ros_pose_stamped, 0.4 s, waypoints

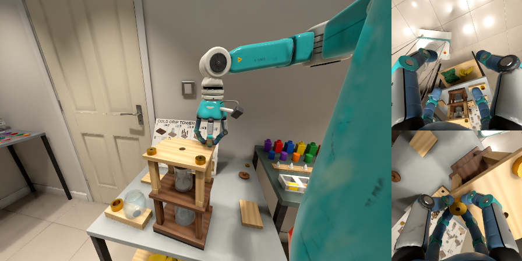R 340 -383 318, 1 1 -100, 85 52 1, 19, tips 0 -15 122, 17 0 123, 0 17 123, -15 0 123. L 307 320 527, 0 0 -100, 63 77 0, 77, tips 0 45 123, 45 0 123, 0 -46 123, -46 0 123. Base. Head -50 20. Camera 136 -71 487, 61 -72 -34, -77 -64 0
right_pose: {position: {x: 0.3404, y: -0.3832, z: 0.3177}, orientation: {x: 0.489, y: 0.873, z: 0.005, w: 0.002}}
right_gripper: {position: 0.0189}
right_thumb: {thumb_x: 0.0000, thumb_y: -0.0150, thumb_z: 0.1223}
right_index: {index_x: 0.0174, index_y: 0.0000, index_z: 0.1225}
right_middle: {middle_x: 0.0000, middle_y: 0.0173, middle_z: 0.1227}
right_ring: {ring_x: -0.0149, ring_y: 0.0000, ring_z: 0.1230}
left_pose: {position: {x: 0.3071, y: 0.3195, z: 0.5273}, orientation: {x: 0.336, y: 0.942, z: 0.000, w: 0.002}}
left_gripper: {position: 0.0775}
left_thumb: {thumb_x: 0.0000, thumb_y: 0.0454, thumb_z: 0.1227}
left_index: {index_x: 0.0450, index_y: 0.0000, index_z: 0.1227}
left_middle: {middle_x: 0.0000, middle_y: -0.0455, middle_z: 0.1228}
left_ring: {ring_x: -0.0460, ring_y: 0.0000, ring_z: 0.1233}
base: {forward: 0.0000, left: 0.0000, turn_left: 0.000}
head: {pan: -0.871, tilt: 0.348}

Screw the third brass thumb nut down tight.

right_pose: {position: {x: 0.3397, y: -0.3831, z: 0.3185}, orientation: {x: 0.661, y: 0.750, z: 0.004, w: 0.003}}
right_gripper: {position: 0.0039}
right_thumb: {thumb_x: 0.0000, thumb_y: 0.0069, thumb_z: 0.1078}
right_index: {index_x: -0.0160, index_y: 0.0000, index_z: 0.0983}
right_middle: {middle_x: 0.0000, middle_y: -0.0168, middle_z: 0.0983}
right_ring: {ring_x: 0.0166, ring_y: 0.0000, ring_z: 0.0984}
left_pose: {position: {x: 0.3069, y: 0.3196, z: 0.5273}, orientation: {x: 0.336, y: 0.942, z: 0.000, w: 0.003}}
left_gripper: {position: 0.0777}
left_thumb: {thumb_x: 0.0000, thumb_y: 0.0453, thumb_z: 0.1227}
left_index: {index_x: 0.0453, index_y: 0.0000, index_z: 0.1225}
left_middle: {middle_x: 0.0000, middle_y: -0.0461, middle_z: 0.1227}
left_ring: {ring_x: -0.0460, ring_y: 0.0000, ring_z: 0.1234}
base: {forward: 0.0002, left: 0.0000, turn_left: 0.000}
